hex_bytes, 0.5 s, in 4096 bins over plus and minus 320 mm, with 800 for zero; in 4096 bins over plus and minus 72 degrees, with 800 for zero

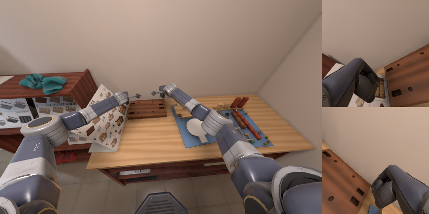R 7 556 662, -6 97 23, -25 -24 94, 0, tips 23 46 81, 17 49 125, 6 43 77, -10 40 70, -23 38 62. L -252 561 597, -7 97 23, 25 24 -94, 0, tips 21 -44 81, 17 -48 125, 6 -44 74, -10 -40 66, -22 -39 60. Base. Camera 732, 0 72 70, 100 0 0

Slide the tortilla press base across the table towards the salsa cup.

8017C38FC800800800FFF7FA7F58038017FA7FE8008008008008008008007FF7F880383B8FC800800800FFF800800800800800800800800800800800800800800800800800800
